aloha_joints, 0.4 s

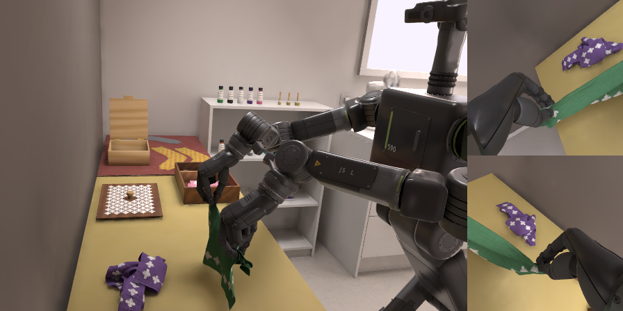R joints 64 23 -60 91 34 -86 54, 571 -76 185, 1 0 -100, 100 1 1, 0, tips 13 39 125, 23 49 125, 6 52 126, -10 43 56, -22 42 51. L joints 82 40 -86 95 52 -69 61, 570 178 182, 0 -1 -100, -100 -1 0, 0, tips 15 -36 125, 25 -51 126, 7 -52 126, -10 -43 56, -22 -42 51. Torso joints 342. Base. Camera 779 843 587, -26 -92 -28, -97 25 7
[1.440, 0.706, -1.505, 1.661, 0.908, -1.204, 1.069, 0.00, 0.015, -0.036, 0.125, 0.025, -0.051, 0.126, 0.007, -0.052, 0.126, -0.010, -0.043, 0.056, -0.022, -0.042, 0.051, 1.122, 0.404, -1.049, 1.594, 0.599, -1.498, 0.938, 0.00, 0.013, 0.039, 0.125, 0.023, 0.049, 0.125, 0.006, 0.052, 0.126, -0.010, 0.043, 0.056, -0.022, 0.042, 0.051, 0.342, 0.000, 0.000, 0.000]

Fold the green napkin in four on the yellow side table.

[1.439, 0.711, -1.505, 1.662, 0.908, -1.201, 1.066, 0.00, 0.017, -0.058, 0.117, 0.022, -0.041, 0.122, 0.006, -0.042, 0.121, -0.010, -0.043, 0.056, -0.021, -0.041, 0.051, 1.123, 0.403, -1.050, 1.593, 0.598, -1.500, 0.938, 0.00, 0.017, 0.061, 0.117, 0.021, 0.040, 0.122, 0.005, 0.041, 0.121, -0.011, 0.042, 0.056, -0.022, 0.042, 0.051, 0.342, 0.012, -0.098, 0.000]
